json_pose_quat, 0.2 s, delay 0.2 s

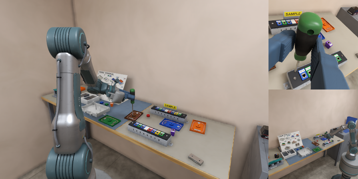R 547 -32 246, 55 -73 -40, -80 -60 -1, 32. Base. Camera -278 -348 597, 89 33 -32, 34 -94 0
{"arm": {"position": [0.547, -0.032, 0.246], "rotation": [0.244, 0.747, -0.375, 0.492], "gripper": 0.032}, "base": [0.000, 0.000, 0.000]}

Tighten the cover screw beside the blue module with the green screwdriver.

{"arm": {"position": [0.549, -0.031, 0.226], "rotation": [0.239, 0.750, -0.364, 0.498], "gripper": 0.000}}
